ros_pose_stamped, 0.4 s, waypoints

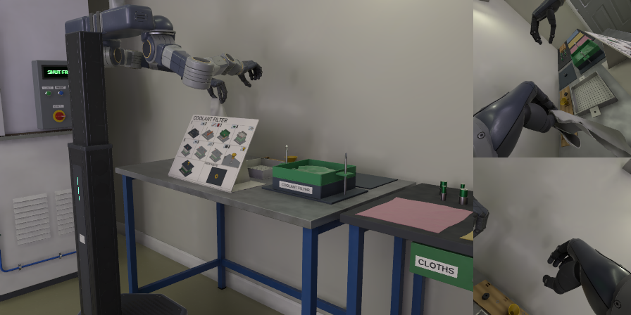R 509 -261 1272, 68 18 -71, 68 18 71, 25, tips 15 26 124, 21 67 125, 4 67 125, -13 67 122, -27 69 109. L 549 -11 1177, 24 -26 -93, -18 93 -31, 0, tips 15 -37 123, 17 -51 125, 3 -47 125, -13 -47 122, -27 -49 110. Base. Camera -834 -1624 1270, 67 72 -17, 73 -68 -1
right_pose: {position: {x: 0.5094, y: -0.2613, z: 1.2723}, orientation: {x: 0.563, y: 0.733, z: 0.303, w: 0.233}}
right_gripper: {position: 0.0253}
right_thumb: {thumb_x: 0.0154, thumb_y: 0.0265, thumb_z: 0.1243}
right_index: {index_x: 0.0209, index_y: 0.0668, index_z: 0.1253}
right_middle: {middle_x: 0.0041, middle_y: 0.0667, middle_z: 0.1249}
right_ring: {ring_x: -0.0128, ring_y: 0.0675, ring_z: 0.1216}
right_little: {little_x: -0.0272, little_y: 0.0693, little_z: 0.1090}
left_pose: {position: {x: 0.5491, y: -0.0107, z: 1.1774}, orientation: {x: -0.108, y: 0.977, z: -0.145, w: 0.109}}
left_gripper: {position: 0.0000}
left_thumb: {thumb_x: 0.0149, thumb_y: -0.0368, thumb_z: 0.1234}
left_index: {index_x: 0.0169, index_y: -0.0508, index_z: 0.1254}
left_middle: {middle_x: 0.0025, middle_y: -0.0472, middle_z: 0.1255}
left_ring: {ring_x: -0.0126, ring_y: -0.0466, ring_z: 0.1220}
left_little: {little_x: -0.0274, little_y: -0.0490, little_z: 0.1095}
base: {forward: 0.0000, left: 0.0000, turn_left: 0.000}

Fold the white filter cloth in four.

right_pose: {position: {x: 0.5092, y: -0.2609, z: 1.2725}, orientation: {x: 0.563, y: 0.733, z: 0.303, w: 0.233}}
right_gripper: {position: 0.0254}
right_thumb: {thumb_x: 0.0153, thumb_y: 0.0262, thumb_z: 0.1243}
right_index: {index_x: 0.0214, index_y: 0.0673, index_z: 0.1250}
right_middle: {middle_x: 0.0040, middle_y: 0.0666, middle_z: 0.1249}
right_ring: {ring_x: -0.0130, ring_y: 0.0670, ring_z: 0.1217}
left_pose: {position: {x: 0.5480, y: -0.0084, z: 1.1779}, orientation: {x: -0.108, y: 0.977, z: -0.145, w: 0.109}}
left_thumb: {thumb_x: 0.0173, thumb_y: -0.0549, thumb_z: 0.1167}
left_index: {index_x: 0.0193, index_y: -0.0347, index_z: 0.1185}
left_middle: {middle_x: 0.0043, middle_y: -0.0404, middle_z: 0.1218}
left_little: {little_x: -0.0273, little_y: -0.0490, little_z: 0.1095}
base: {forward: 0.0011, left: -0.0012, turn_left: 0.000}
